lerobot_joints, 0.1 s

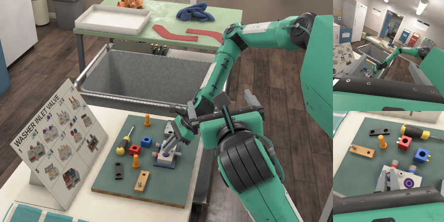R joints 27 65 -69 115 11 -49 -108, 511 -337 84, 62 3 -78, 5 -100 0, 9. L joints 44 22 -6 109 -66 86 -19, 519 123 595, -14 -99 -7, -97 12 21, 110. Torso joints 860. Base. Camera 786 742 1028, -20 -80 -57, -98 22 4
{"right_j1.pos": 27.2, "right_j2.pos": 65.0, "right_j3.pos": -68.8, "right_j4.pos": 115.2, "right_j5.pos": 10.6, "right_j6.pos": -48.6, "right_j7.pos": -107.8, "right_grip.pos": 8, "left_j1.pos": 44.1, "left_j2.pos": 22.2, "left_j3.pos": -5.6, "left_j4.pos": 108.7, "left_j5.pos": -65.6, "left_j6.pos": 85.6, "left_j7.pos": -19.1, "left_grip.pos": 100, "t1.pos": 860.1, "forward.pos": 0.0, "left.pos": 0.0, "turn_left.pos": 0.0}

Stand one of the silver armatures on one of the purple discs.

{"right_j1.pos": 26.9, "right_j2.pos": 64.6, "right_j3.pos": -68.9, "right_j4.pos": 114.5, "right_j5.pos": 10.1, "right_j6.pos": -48.1, "right_j7.pos": -107.6, "right_grip.pos": 5, "left_j1.pos": 44.1, "left_j2.pos": 22.2, "left_j3.pos": -5.6, "left_j4.pos": 108.7, "left_j5.pos": -65.6, "left_j6.pos": 85.6, "left_j7.pos": -19.1, "left_grip.pos": 100, "t1.pos": 860.1, "forward.pos": 0.0, "left.pos": -0.1, "turn_left.pos": 0.0}
